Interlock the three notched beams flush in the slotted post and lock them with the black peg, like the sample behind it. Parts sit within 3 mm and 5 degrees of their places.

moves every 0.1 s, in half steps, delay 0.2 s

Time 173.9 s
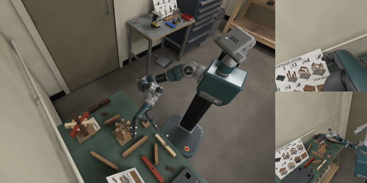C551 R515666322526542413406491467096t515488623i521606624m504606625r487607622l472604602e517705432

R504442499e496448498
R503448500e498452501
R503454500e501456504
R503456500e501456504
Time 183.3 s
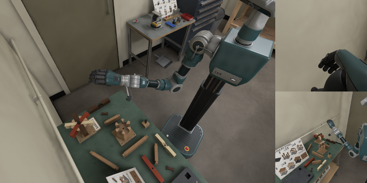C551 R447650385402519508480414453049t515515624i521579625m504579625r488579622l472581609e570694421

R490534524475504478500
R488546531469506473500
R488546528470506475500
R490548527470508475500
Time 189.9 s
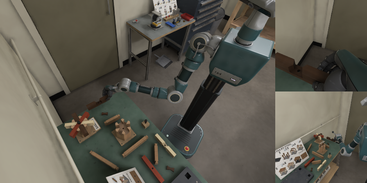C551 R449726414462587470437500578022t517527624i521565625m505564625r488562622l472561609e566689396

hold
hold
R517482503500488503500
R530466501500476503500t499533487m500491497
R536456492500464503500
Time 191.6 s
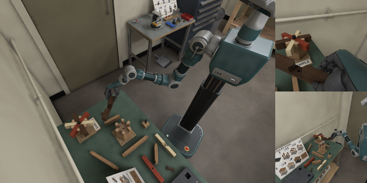C551 R464704394491584447401496511022t516527624i521565625m504564625r488562622l472561609e569693431

R518474453494458502500
R518476453496460501500
R517478451496460501500
R517480448496460501500
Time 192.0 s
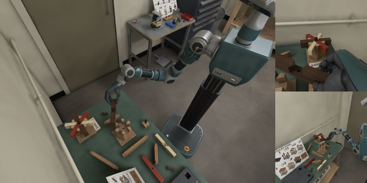C551 R468698384507583445402496482022t516527624i521565625m504564625r488562622l472561609e562691438

R517484448496460501500
R517490448496460501500
R519500450494460499500
R517516454496464498500
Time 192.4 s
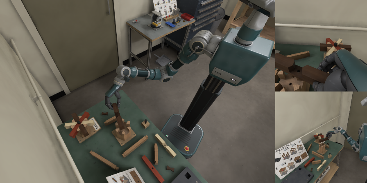C551 R472695374522582447411495456022t516527624i521565625m504564625r488562622l472561609e554687439

R514532461497470500500
R510540476498480501500
R507538490
R504524499t499532487r500494498
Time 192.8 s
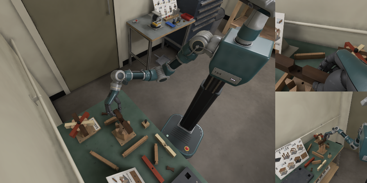C551 R475698365535580452425494435022t516527624i521565625m504564625r488562622l472561609e548685436

hold
hold
hold
R501498502
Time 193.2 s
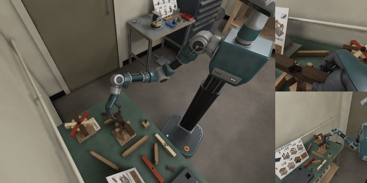C551 R476704363537580453427494432022t516527624i521565625m504564625r487562622l472561609e548685435

R498500501502500499500
R494502502502502499500
R494504502502502499500
R496506501502502499500
R500506500
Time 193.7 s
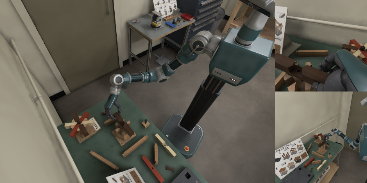C551 R475704363537581454427494432022t516527624i521565625m504564625r487562622l472561609e548685434

R503508500
R503510500
R503508500501500502500
R503502498506500505500
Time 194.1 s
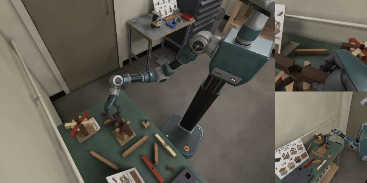C551 R474706364537581454426496433022t516527624i521565625m504564625r487562622l472561609e547685434

R505498497509500509500
R505496497510500507500
R506498498506500505500t498532487m500492497r501493497
R504502499
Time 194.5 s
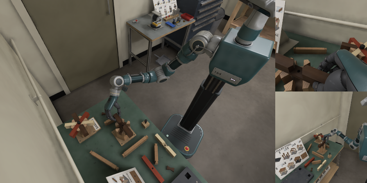C551 R474707363534584458426496432022t516527624i521565625m504564625r487562622l472561609e548685434

R504506499501500502500
R503508500r501494498
R503508500
R503508500
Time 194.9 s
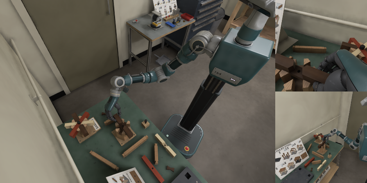C551 R474708363532586460427496432022t515527624i521565625m504564625r488562622l472561609e548685435

R503506500
hold
hold
hold
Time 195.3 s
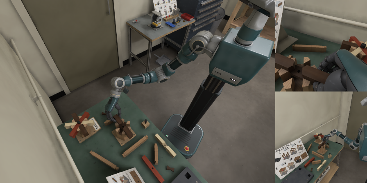C551 R474710363532586460426496432022t515527624i521565625m504564625r488563622l472561609e548685435

hold
R503500500
R503502500
R503506500
R503508500
R504510499e503502490
R504510499
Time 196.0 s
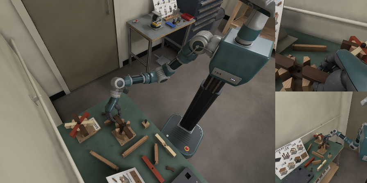C551 R474711363532586460426496432022t515527624i521565625m504564625r488563622l472561609e548685435

R503510500
R503508500
hold
hold
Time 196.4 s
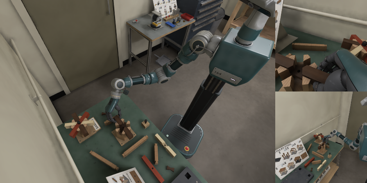C551 R474713363532586460426496432022t515527624i521565625m504564625r488563622l472561609e549686433

hold
Rt499517495i499490497m501496498r500497499
Rt501500500i500499500m500499500r500499500
Rt500499500i500501500m500501500r500501500l500501500
Rt500499500i500502500m500502500r500502500l500502500
Rt499499500i500502500m500503500r500503500l500503500
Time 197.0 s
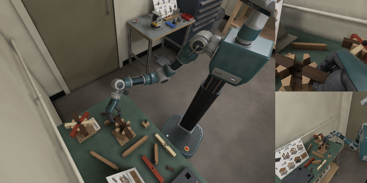C551 R474714363532586460426496432024t516526624i521565625m504564625r488563622l472561609e549686433

Rt499498500i500503500m500503500r500503500l500504500
Rt499493500i500508500m500508500r500510500l500510500
Rt500494500i500508500l500511500
Rt500497500l500510500
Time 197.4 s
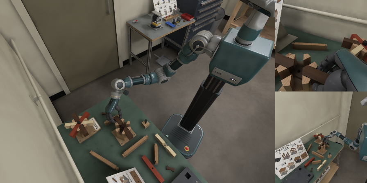C551 R474714363532586460426496432029t515524625i521568626m504567625r488566622l472564609e549686433

Ri500501500
hold
Ri500499500
R503484500
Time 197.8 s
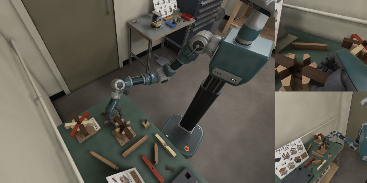C551 R474714363532586460426496432041t515519625i521575626m504574625r488575622l472576609e549686433

R506458501
R516432498
R537416491
R566424483503502500500
R592446474504502502500
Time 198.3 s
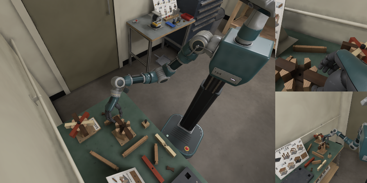C551 R475707363532586460426496432041t515519625i521575626m504574625r488575622l472577609e549685434

R609478470506502501500
R615502468503502500500e572530501
R615520468503504500500e581530497
R613530469503504500500e587526498
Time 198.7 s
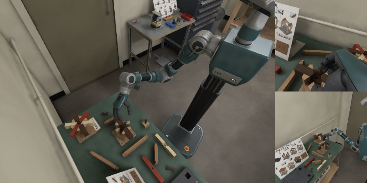C551 R491696358530587462425497433041t515519625i521575626m504574625r488575622l472577609e556688437

R610538469504502499500e582518506
R606546469504502499500e569508525
R603552469503502500500e553498544
R600558471503502500500e536490555
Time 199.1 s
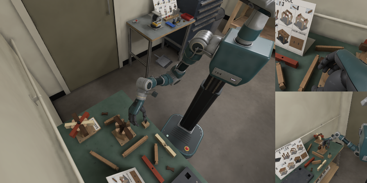C551 R514701352529588463424498435041t515519625i521575626m504574625r488575622l472577609e573693437

R590560475503502500500e531490547
R578560479e525492536
R562556483501502502500e522494524
R544552489
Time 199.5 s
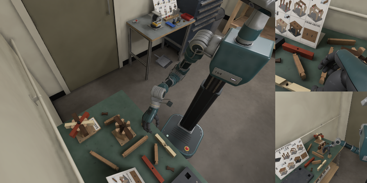C551 R531711347528589465423500436041t515519625i521575626m504574625r488575622l472577609e582692446

R524540493
R510520497
hold
hold
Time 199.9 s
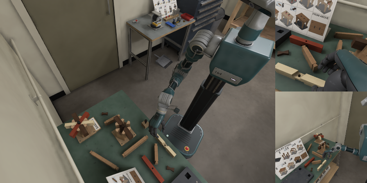C551 R542723344527590465422499437041t515519625i521575626m504574625r488575622l472577609e587692449

hold
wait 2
R502502499
hold
hold
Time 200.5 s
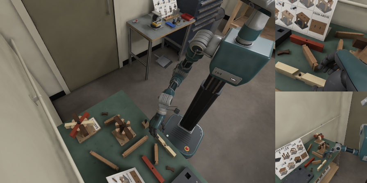C551 R543724344527590465422499437041t515519625i521575626m504574625r488575622l472577609e587692449

hold
R502512499502500499500t500502500i500499500r500499500l501499500
R499526498t500506499i500496499m500498499
R499538498t500501500i500499500m500499500
R502540499m500499500
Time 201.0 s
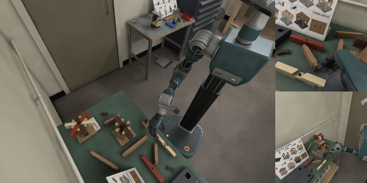C551 R542725344527590466422500437040t515519625i521574626m504574625r488575622l472576609e587692449

R503540500i500501500
R503534500
R503526500e492498506
R502518499e486498508
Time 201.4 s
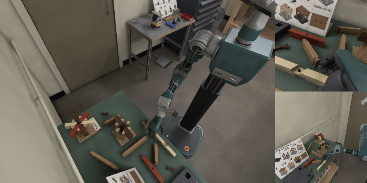C551 R542732344528590466422501437037t515521624i521573626m504573625r488574622l473576609e587692449

R500510500
hold
hold
hold
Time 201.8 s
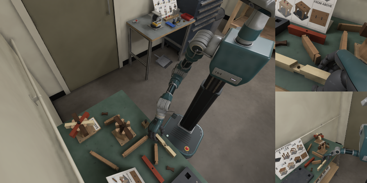C551 R542737344528590466422500437038t515521625i521573625m504573625r488574622l473576609e586692449

Rt500505500i500496500m500495500r500495500l500496500
hold
Rt500505500i500496500m500495500r500494500l500496500
Rt500505500i500496500m500495500r500494500l500496500
Rt500504500i500496500m500495500r500494500l500495500
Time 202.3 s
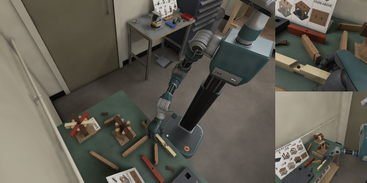C551 R542737344528590466422500437031t515524625i521570625m504569625r488570622l473573609e586692449

Rt500505500i500496500m500495500r500494500l500495500
Rt500504500i500496500m500495500r500494500l500495500
Rt500504500i500496500m500495500r500494500l500494500
Rt500500499i500496500m500500499r500499499l500494500
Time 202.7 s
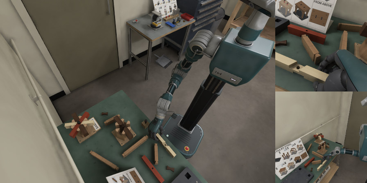C551 R542737344528590466422500437022t515529625i521566625m504564625r488564622l473568610e586692449

Rt500500499i500495500m500501499r500501499l500494500
Rt500509498i500498499m500497499r500498499
Rt502523493i500492497m500493498r500498499
Rt503534487i499486494m500491497r500497499
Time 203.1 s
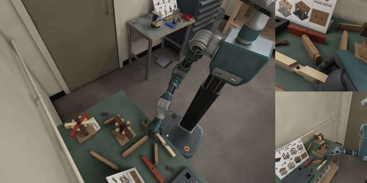C551 R542737344528590466422500437018t515529625i521562626m504562625r487560622l472561610e586692449

Rt503534485i499483493m501490496r501496499
Ri499482493
Rm501489496
R503488500r500495498
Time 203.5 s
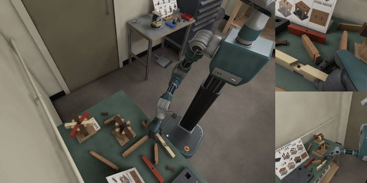C551 R542737344528590466422500437014t516533624i520562625m503561625r487560621l472558610e586692449

R503466500t502531486m500489495
R503446500
R502434499
R502446499
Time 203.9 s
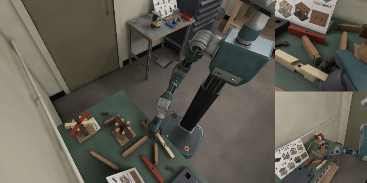C551 R542736344528590466422501437014t517533624i520563625m504561625r488558621l472558610e586692450

R502472499t500532486i500481493m501490496r501498500
R503492500
hold
hold
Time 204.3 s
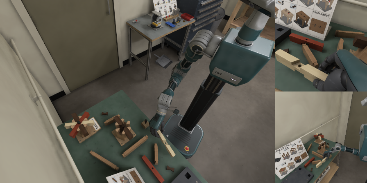C551 R542725344528590466422500437014t517533624i520563625m503560625r488558621l472558610e585692449

R497478502500510500500
R491458504497522500500t499531486i500480492r500496499e517502493
R487450506497534500500e518502495
R486460508497538500500e515502494
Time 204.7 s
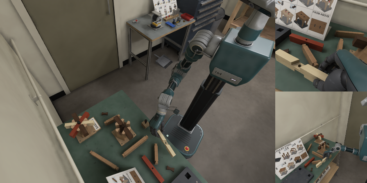C551 R542723344527590466421501439014t517533624i520563626m504560625r488558621l472558610e585692449

R484466509497540500500e517504490
R484470509497540500500e517504486
R484472509498540501500e514504485
R483476507498540501500e512504482
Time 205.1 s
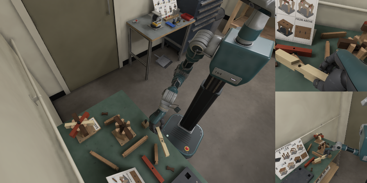C551 R539715345519589459410500457014t517533624i520563625m504560625r488558622l472558610e589692447

R483476507497540502500t498531486m501489495e507506478
R483478507498540501500e501506477
R483478507498538501500e497506475
R482478505498538501500e493506473
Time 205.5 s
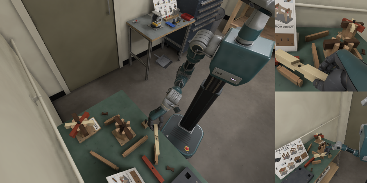C551 R534710347507589454401499484014t517533624i520563625m504560625r488558622l472558610e592693444

R482480505497540502500e489508471
R482482505498540501500e484508470
R482482505498540501500e479506466
R482484505498538501500e476504466
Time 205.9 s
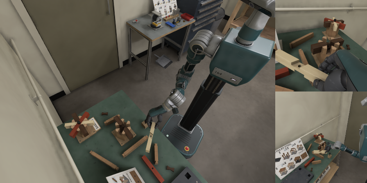C551 R530706348493588453401498511014t516533624i520563625m504560625r488558622l472558610e591695438

R482484505498540501500t497531486r500495498e472504464
R482484505498540501500e468504461
R479484505500540503500e468502459
R479486505500538503500e479502453
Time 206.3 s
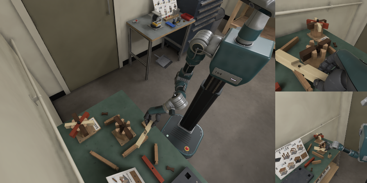C551 R525702350478587456409498542014t516533624i520563625m504560625r487558622l472558610e586696431

R478486503500538503500e492500447
R478488503500540503500e498500442
R476488505500540503500
R476490505500540503500
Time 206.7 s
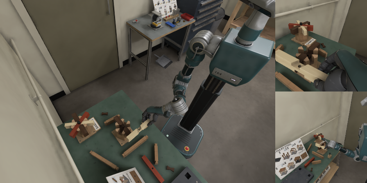C551 R520700351467587462422497562014t516533624i520563625m504560625r487558622l472558610e582696422

R473492504500540503500
R473494504500540503500
R471496504500540503500t497530487e471488452
R467498501500538503500e465486454
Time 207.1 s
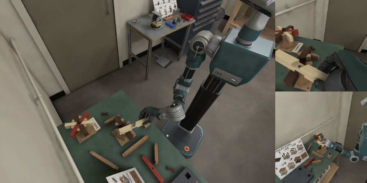C551 R513698352455586475445496583014t516533624i520563625m504560625r487558622l472558610e582695410

R460508502500536503500
R458516500501532502500
R468524500501520502500e478488476
R482526498e485496496
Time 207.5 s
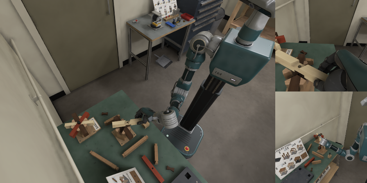C551 R506698353449585488469495595014t515533624i520562625m504560625r487558622l472558610e576692400

R494520502500502503500e493500505
hold
R504500499500500500500
R504498499
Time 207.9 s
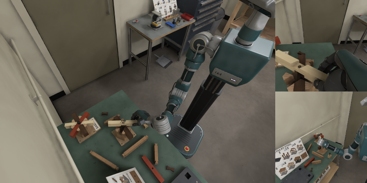C551 R501703353447585493478495597014t515532624i520562625m504560625r487558622l472558610e574691397

R503498500
R501500502500498500500
R502504503502494499500
R504506502502492499500
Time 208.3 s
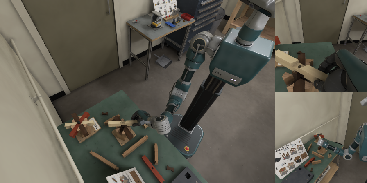C551 R501703353447585493478495597014t515532624i520562625m504560625r487558622l472558610e574691397

R504508502504490499500
R501508502503492500500
R501510502
R503510500
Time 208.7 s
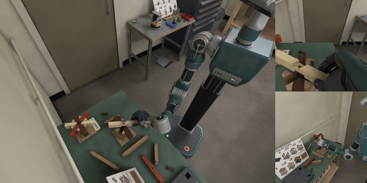C551 R501705353448585492474493596014t515532624i520562625m504560625r487558622l472558610e574692399

R503510500500500500500
R503508500500500497500t496530487i501482493
R500502500500500493500
R499498498500500490500
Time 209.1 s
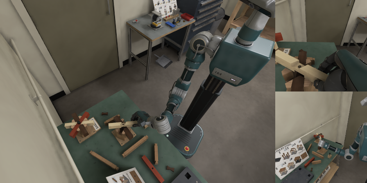C551 R501707353449585491472493596014t515532624i520562625m504560625r487558622l472558610e574692400

R499496498502500489500
R500500497503500490500
R502504499
R502510499
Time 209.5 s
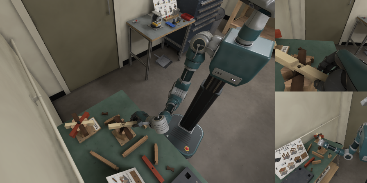C551 R500708353454588492472494596014t515532625i522562625m504560625r487558622l472558610e573691398

R503510500
R503508500
hold
hold
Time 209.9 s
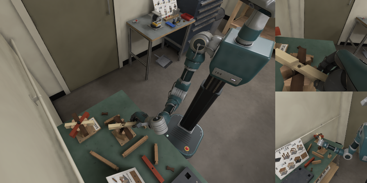C551 R500709353456590493472494596014t515532625i522562625m504560625r487558622l472558610e573691398

hold
R503498500498498497500
R503496500495498493500
R500496500494498492500
R500496500496500491500
